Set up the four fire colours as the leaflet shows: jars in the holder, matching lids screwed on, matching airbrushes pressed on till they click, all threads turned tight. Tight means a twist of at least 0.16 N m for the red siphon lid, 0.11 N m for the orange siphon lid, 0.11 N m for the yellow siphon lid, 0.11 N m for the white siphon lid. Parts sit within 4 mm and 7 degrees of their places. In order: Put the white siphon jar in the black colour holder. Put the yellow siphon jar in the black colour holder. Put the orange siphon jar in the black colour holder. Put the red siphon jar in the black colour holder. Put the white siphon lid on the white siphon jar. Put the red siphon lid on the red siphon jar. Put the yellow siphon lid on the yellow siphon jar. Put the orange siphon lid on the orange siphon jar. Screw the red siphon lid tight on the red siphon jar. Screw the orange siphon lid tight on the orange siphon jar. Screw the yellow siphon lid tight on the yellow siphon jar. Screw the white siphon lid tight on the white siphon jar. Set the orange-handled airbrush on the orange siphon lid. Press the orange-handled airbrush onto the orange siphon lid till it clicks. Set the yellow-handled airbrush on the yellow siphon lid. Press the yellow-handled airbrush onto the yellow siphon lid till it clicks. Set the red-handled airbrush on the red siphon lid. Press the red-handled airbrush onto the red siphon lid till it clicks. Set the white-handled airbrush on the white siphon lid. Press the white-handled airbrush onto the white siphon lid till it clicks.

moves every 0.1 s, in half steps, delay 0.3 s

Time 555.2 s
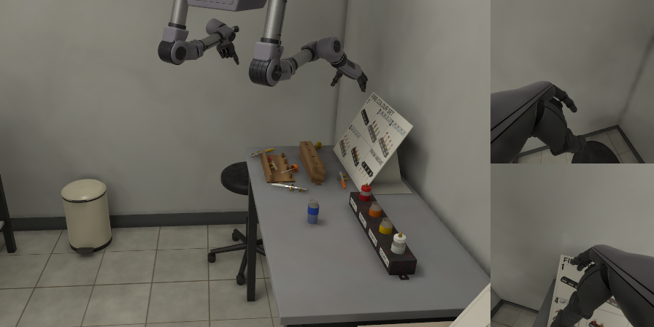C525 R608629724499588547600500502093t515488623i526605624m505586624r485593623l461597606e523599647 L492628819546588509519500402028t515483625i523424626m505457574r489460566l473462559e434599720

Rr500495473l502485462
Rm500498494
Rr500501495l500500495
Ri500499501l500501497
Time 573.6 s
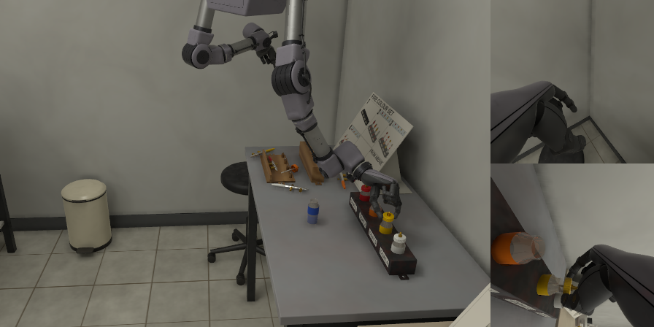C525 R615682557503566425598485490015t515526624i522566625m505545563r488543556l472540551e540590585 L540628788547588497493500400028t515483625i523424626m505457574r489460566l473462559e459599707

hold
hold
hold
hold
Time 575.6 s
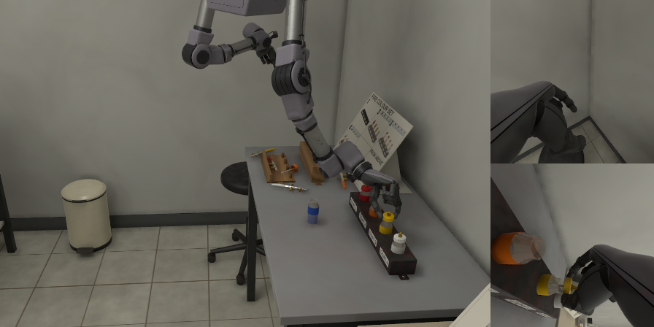C525 R615682557503566425598485490015t515526624i522566625m505545563r488543556l472540551e540590585 L540628788547588497493500400028t515483625i523424626m505457574r489460566l473462559e459599707

hold
hold
hold
hold
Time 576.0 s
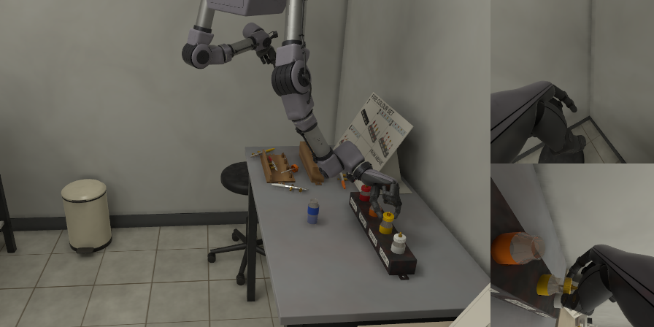C525 R615682557503566425598485490015t515526624i522566625m505545563r488543556l472540551e540590585 L540628788547588497493500400028t515483625i523424626m505457574r489460566l473462559e459599707

hold
hold
hold
hold
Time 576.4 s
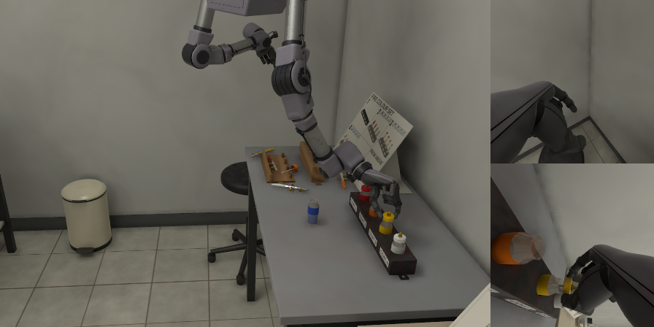C525 R615682557503566425598485490015t515526624i522566625m505545563r488543556l472540551e540590585 L540628788547588497493500400028t515483625i523424626m505457574r489460566l473462559e459599707

hold
hold
hold
Rt502518495i499484495
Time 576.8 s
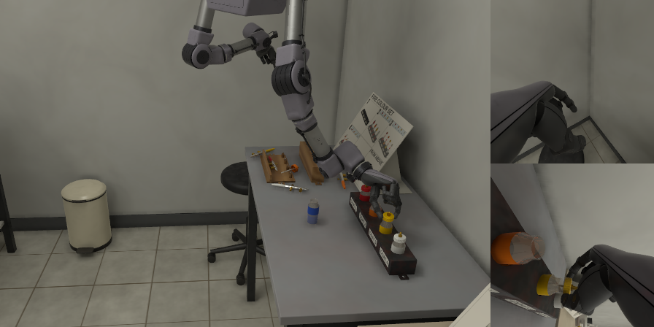C525 R615682557503566425598485490015t515526624i522566625m505545563r488543556l472540551e540590585 L540628788547588497493500400028t515483625i523424626m505457574r489460566l473462559e459599707

hold
hold
hold
hold
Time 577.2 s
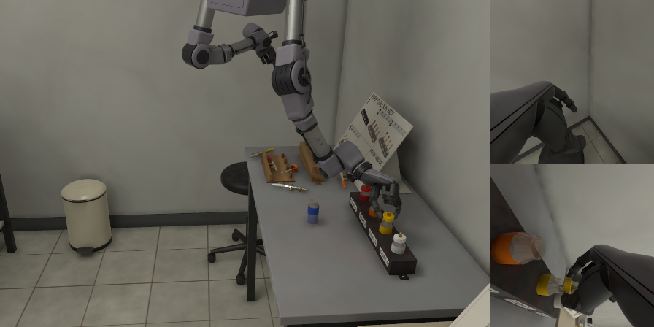C525 R615682557503566425598485490014t514526624i522566625m505545563r488543556l472540551e540590585 L540628788547588497493500400028t515483625i523424626m505457574r489460566l473462559e459599707

hold
hold
hold
R502502501500500504500
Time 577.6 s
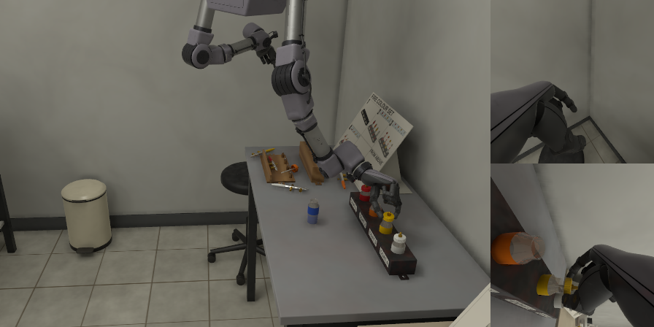C525 R615682557503566425598485490014t514526624i522566625m505545563r488543556l472540551e540590585 L540628788547588497493500400028t515483625i523424626m505457574r489460566l473462559e459599707

R504506502500500509500
R504506502502500508500
R500506500
R498504499502500501500t505517495
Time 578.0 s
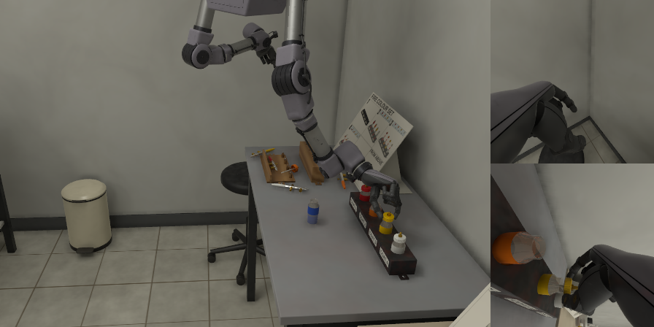C525 R615683557501566425599488490014t514526624i522566625m505545563r488543556l472540551e541590585 L540629788547588497493500400028t515483625i523424626m505457574r489460566l473462559e459599707

R500502504
R499500506
hold
R498502504498500499500
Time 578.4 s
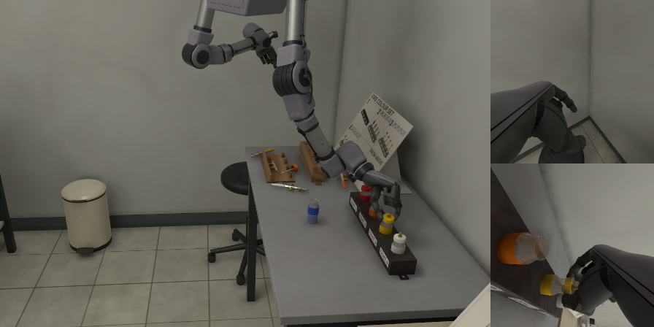C525 R615684557500567426599490490014t515526624i522566625m505545563r488543556l472540551e541590585 L540628788547588497493500400028t515483625i523424626m505457574r489460566l473462559e459599707

R500504504494500499500
R499506506490500497500
R498506504486500497500
R499506502483500498500
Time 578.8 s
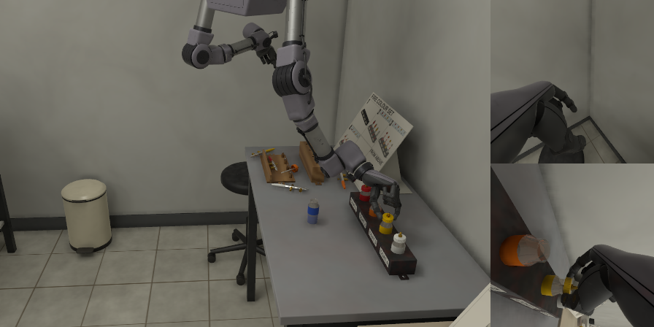C525 R615684558500566425599489490014t516526624i522566625m505545563r488543556l472540551e541591587 L540629788547588497493500400028t515483625i523424626m505457574r489460566l473462559e459599707

R501506503481500497500
R501506503484500496500
R499506502486500497500
hold
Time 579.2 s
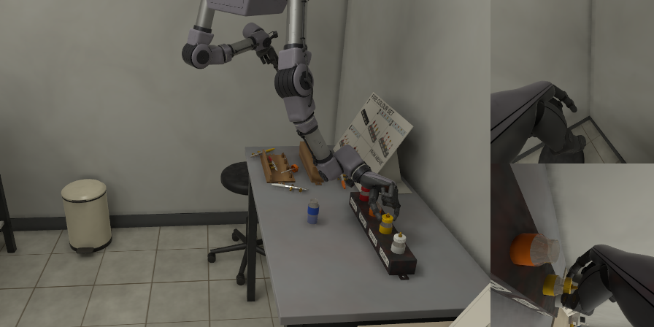C525 R615685558501557418599486492014t516526624i522566625m505545563r488543556l472540551e544594592 L540628788547588497494500400028t515483625i523424626m505457574r489460566l473462559e459599707

hold
hold
hold
hold
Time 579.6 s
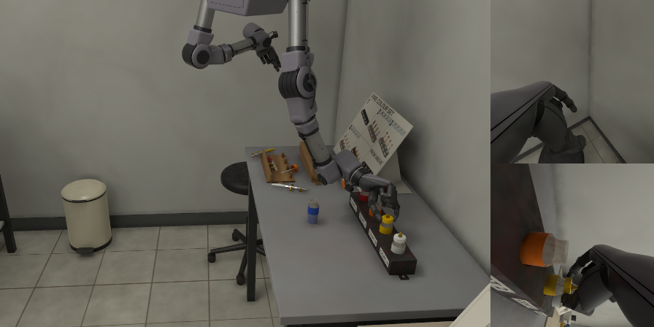C525 R615685558502551414598484493014t515526624i522566625m505545563r488543556l472540551e546596596 L540629788547588497493500400028t515483625i523424626m505457574r489460566l473462559e459599707

hold
hold
hold
hold
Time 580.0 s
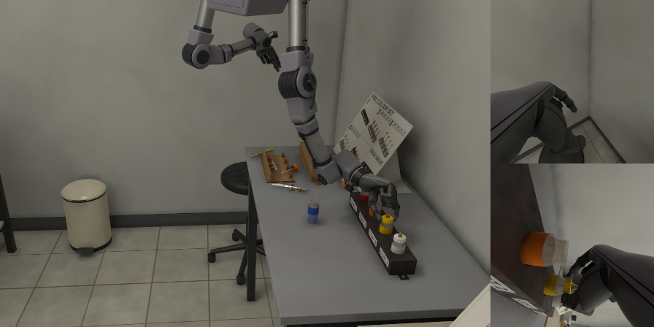C525 R615685558502551414598484493014t515526624i522566625m505545563r488543556l472540551e546596596 L540629788547588497493500400028t515483625i523424626m505457574r489460566l473462559e459599707

hold
hold
hold
Rt502513497i499487497
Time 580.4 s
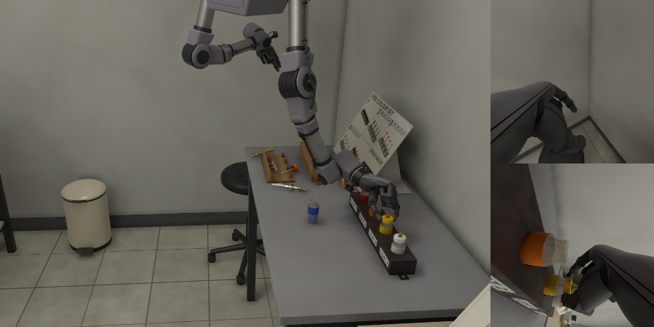C525 R615685558502551414598484493014t515526624i522566625m505545563r488543556l472540551e546596596 L540629788547588497493500400028t515483625i523424626m505457574r489460566l473462559e459599707

Rt501504499i500496499
Rt500499500i500500499
Ri500500499
Rt500499500i500501500
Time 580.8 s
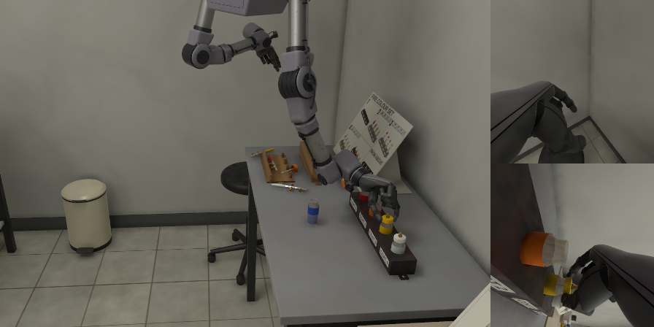C525 R615685558502551414598484493015t515526624i522567626m505545563r488543556l472540551e546596596 L540629788547588497493500400028t515483625i523424626m505457574r489460566l473462559e459599707

hold
Rt500497500i500503500
Rt501493500i501506500m500499503r500499503l500499502
Rt500494500m500499506r500499505l501498505
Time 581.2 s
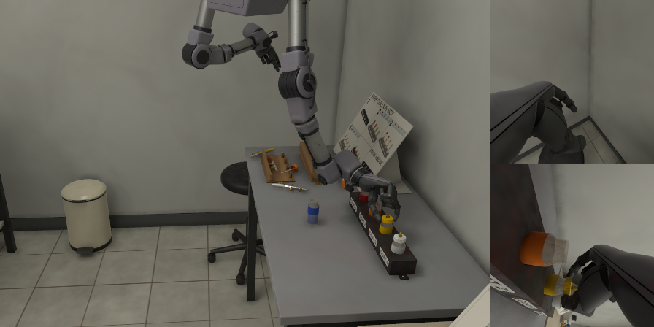C525 R615685558502551414598484493018t515524624i522569626m505545563r488543556l472540551e546596596 L540629788547588497493500400028t515483625i523424626m505457574r489460566l473462559e459599707

Ri500504500r500499506l501497506
Rm500500506r500499506l500498505
Ri500501500m500500506r500499505l500499504
Rr500499504
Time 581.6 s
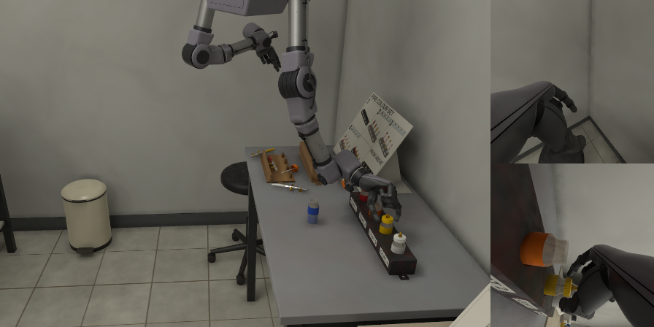C525 R615685559502551414598484493026t515518624i523575626m505544568r488542560l473538555e546596596 L540628788547588497493500400028t515483625i523424626m505457574r489460566l473462559e459599707

Rm500500503
hold
hold
hold
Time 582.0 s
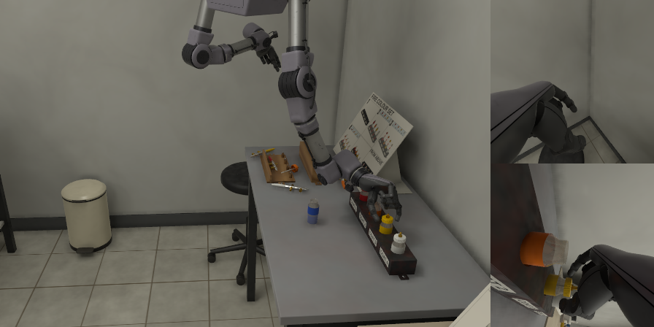C525 R615685559502551414598484493027t515518624i523575626m505543574r489540566l473537559e546596596 L540628788547588497493500400028t515483625i523424626m505457574r489460566l473462559e459599707

hold
hold
hold
hold
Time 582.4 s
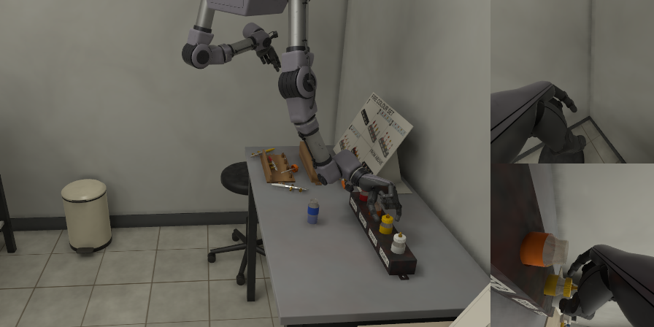C525 R615685559502551414598484493027t515517624i523575626m505543574r489540566l473537559e546596596 L540628788547588497493500400028t515483625i523424626m505457574r489460566l473462559e459599707

hold
hold
hold
hold
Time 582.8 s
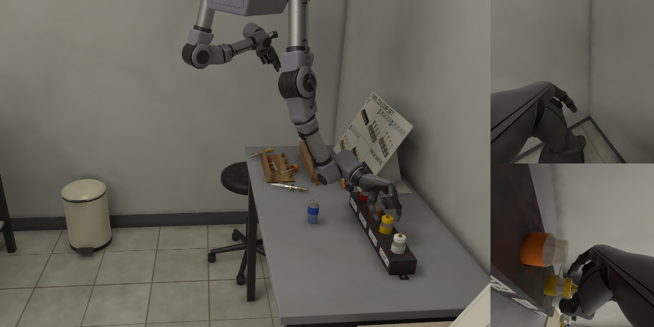C525 R615685559502551414598484493027t515517624i523575626m505543574r489540566l473537559e546596596 L540628788547588497493500400028t515483625i523424626m505457574r489460566l473462559e459599707

hold
hold
hold
hold
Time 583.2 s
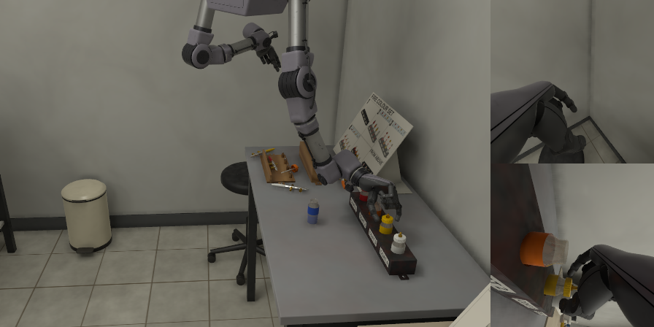C525 R615685559502551414598484493027t515517624i523575626m505543574r489540566l473537559e546596596 L540628788547588497493500400028t515483625i523424626m505457574r489460566l473462559e459599707

hold
hold
hold
hold
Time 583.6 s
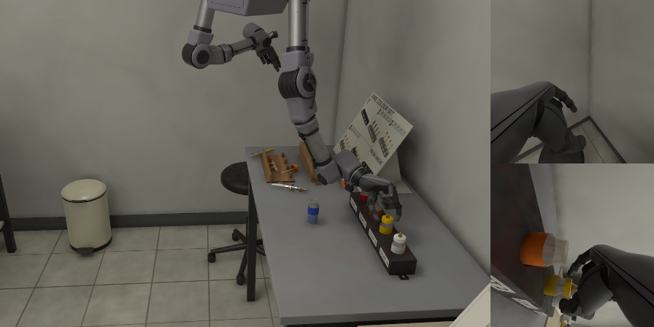C525 R615685559502551414598484493027t515517624i523575626m505543574r489540566l473537559e546596596 L540628788547588497493500400028t515483625i523424626m505457574r489460566l473462559e459599707

hold
hold
hold
hold
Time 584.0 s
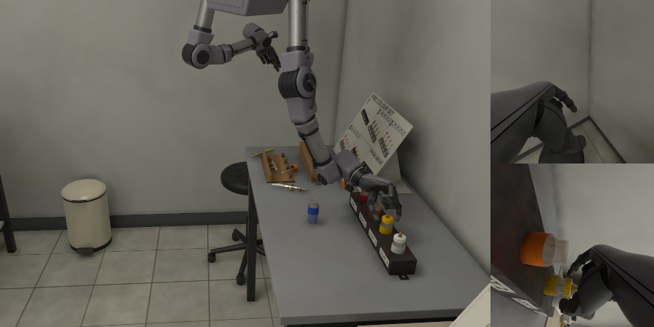C525 R615685559502551414598484493027t515517624i523575626m505543574r489540566l473537559e546596596 L540628788547588497493500400028t515483625i523424626m505457574r489460566l473462559e459599707

hold
hold
hold
hold
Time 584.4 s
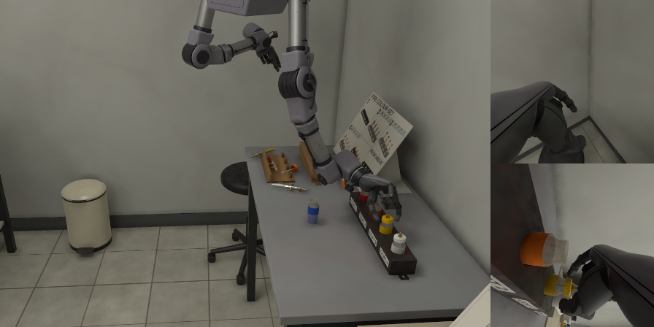C525 R615685559502551414598484493027t515517624i523575626m505543574r489540566l473537559e546596596 L540628788547588497493500400028t515483625i523424626m505457574r489460566l473462559e459599707

hold
hold
hold
hold
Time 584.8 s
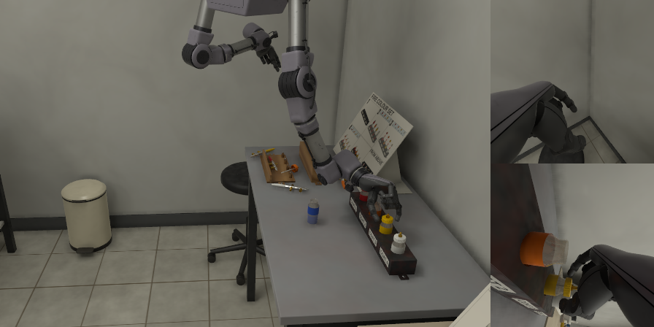C525 R615685559502551414598484493027t515518624i523575626m505543574r489540566l473537559e546596596 L540628788547588497493500400028t515483625i523424626m505457574r489460566l473462559e459599707

hold
hold
hold
hold
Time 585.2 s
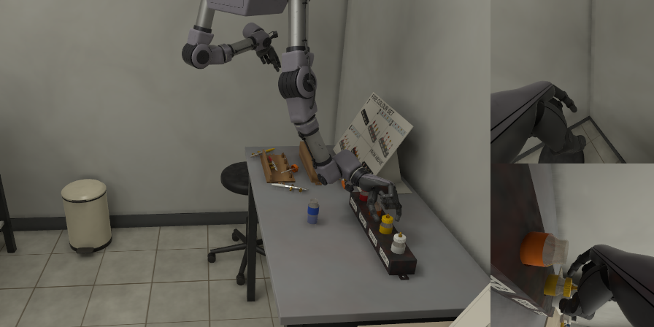C525 R615685559502551414598484493027t515517624i523575626m505543574r489540566l473537559e546596596 L540628788547588497493500400028t515483625i523424626m505457574r489460566l473462559e459599707

hold
hold
hold
hold
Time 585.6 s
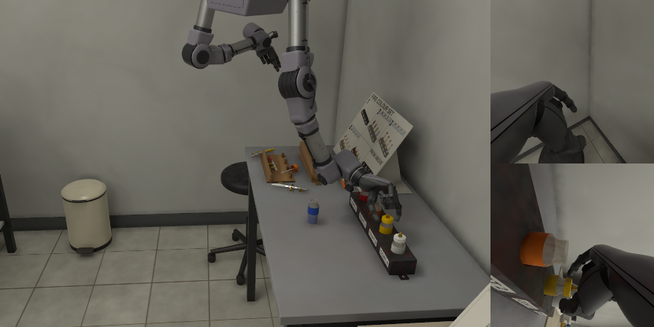C525 R615685559502551414598484493027t515517624i523575626m505543574r489540566l473537559e546596596 L540628788547588497493500400028t515483625i523424626m505457574r489460566l473462559e459599707

hold
hold
hold
R501482512
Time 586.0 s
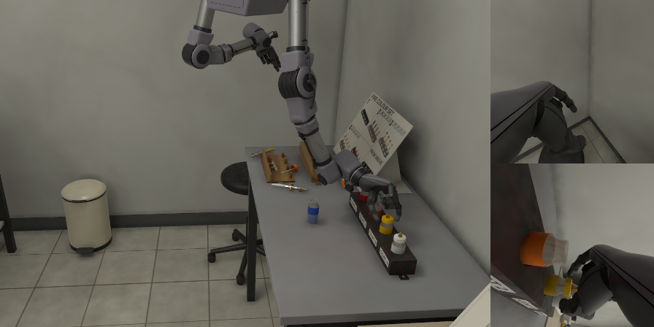C525 R615685559502551414598484493027t515517624i523575626m505543574r489540566l473537559e546596596 L540628788547588497493500400028t515483625i523424626m505457574r489460566l473462559e459599707

R500464525t500499500i500501500
R497454539503502499500
R495456552510506499500
R494464562521510495500
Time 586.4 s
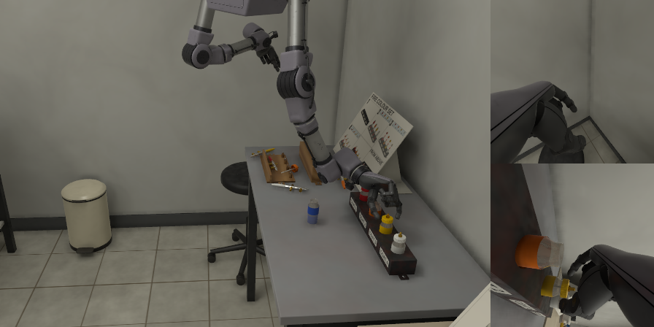C525 R615681561502552414598484493027t515517624i523576626m505543574r489540566l473537559e543595594 L540628788547588497493500400028t515483625i523424626m505457574r489460566l473462559e459599707

R491474568526514494500
R490480569529516493500
R491482572531516494500
R491480572531516494500
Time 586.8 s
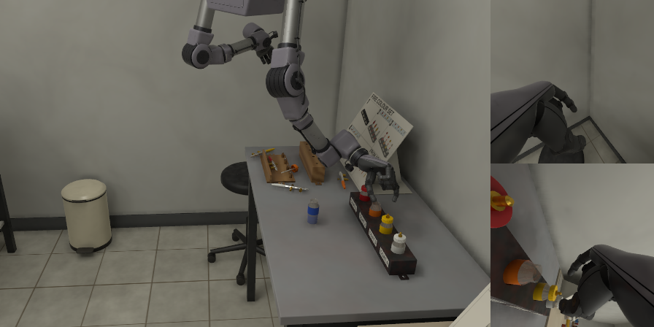C525 R613674574498562422597483484028t515517624i523576626m505543574r489540566l473537559e535593592 L540629788547588497493500400028t515483625i523424626m505457574r489460566l473462559e459599707

R492480570531516494500
R492482570531516494500
R490482569531516494500
R492482566529516493500
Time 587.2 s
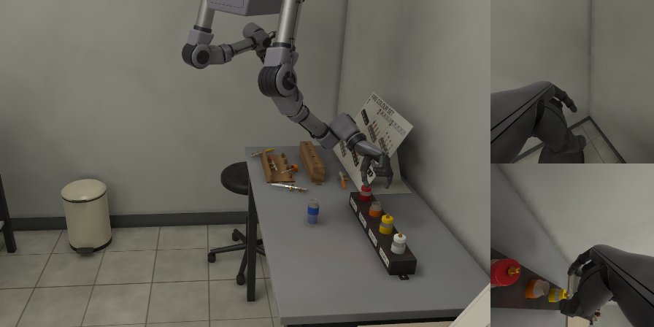C525 R611671589494579438594484469028t515517624i523576626m505543574r489540566l473537559e530593595 L540629788547588497493500400028t515483625i523424626m505457574r489460566l473462559e459599707

R490486561526514494500
R494488549521510495500
R494492536515508497500
R498496517
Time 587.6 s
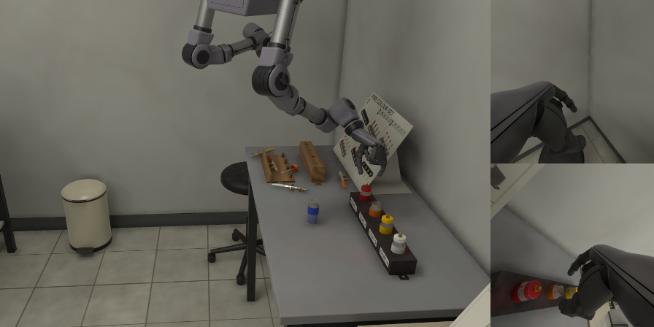C525 R609668604492590457589487456028t515517624i523576626m505543574r489540566l473537559e525594600 L540629788547588497493500400028t515483625i523424626m505457574r489460566l473462559e459599707

R499498506503502499500
hold
hold
hold
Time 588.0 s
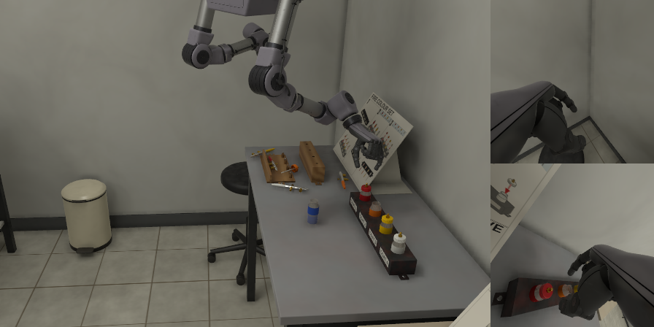C525 R608667609492593464587489452028t515517624i523576626m505543574r489540566l473537559e524595602 L540629788547588497493500400028t515483625i523424626m505457574r489460566l473462559e459599707

B500501500
B502506496
B504514490
B507524483
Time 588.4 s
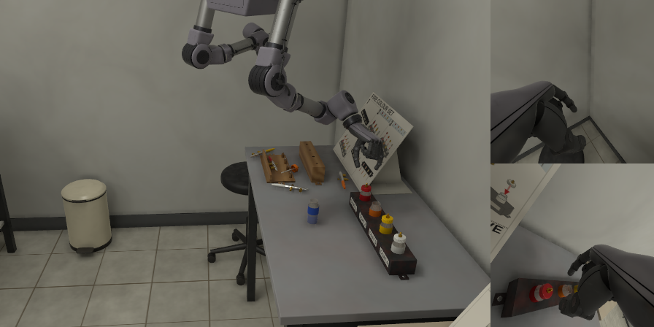C525 R608666609492593464587489452028t515517624i523576626m505543574r489540566l473537559e524595602 L540629788547588497493500400028t515483625i523424626m505457574r489460566l473462559e459599707

B510533477
R499502502 B513541470
B515549464
B517555460
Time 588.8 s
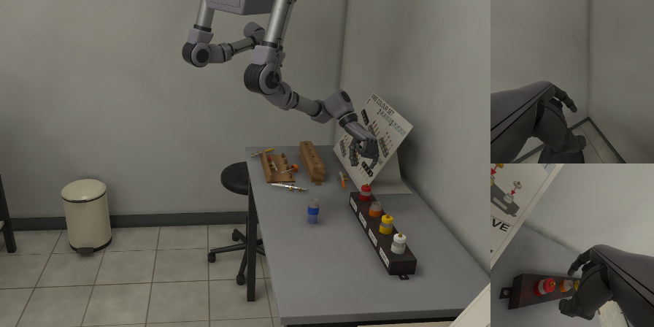C525 R603666613490593464585489448028t515517624i523576626m505543574r489540566l473537559e518595610 L542629795547588495489500401028t515483625i523424626m505457574r489460566l473462559e457599717

B519560457
R501500503 B521563454
R502500501500500500500 B522566451
B522567450
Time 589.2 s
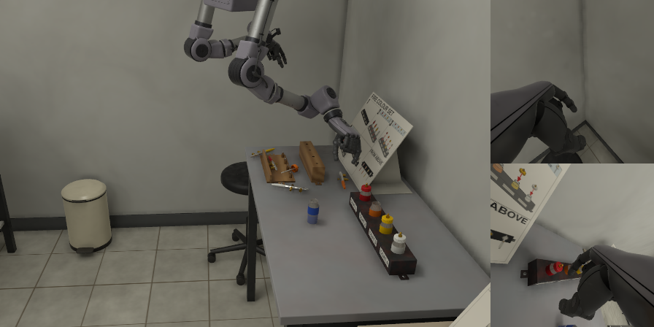C525 R588667625486593466578489438028t515517624i523576626m505543574r489540566l473537559e504595631 L549629812546588490478500402028t515483625i523424626m505457574r489460566l473462559e456599745

B522568450
B521565452
B521564453
B519559457
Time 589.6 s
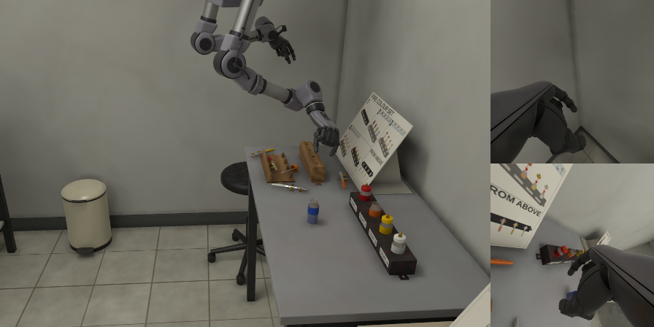C525 R573667643481593469568490428028t515517624i523576626m505543574r489540566l473537559e490595660 L560628834544588483464500407028t515483625i523424626m505457574r489460566l473462559e459599780

B517554461
B515548465
B512540471
B509530477
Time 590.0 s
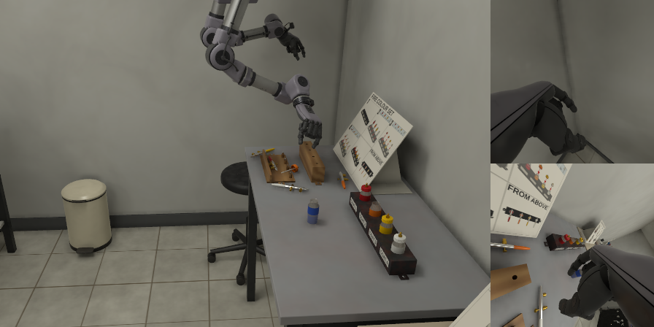C525 R561667659478593471559489420028t515517624i523576626m505543574r489540566l473537559e481595688 L573629850541588478452500412028t515483625i523424626m505457574r489460566l473462559e466599811

B507521484
B504513490
hold
hold
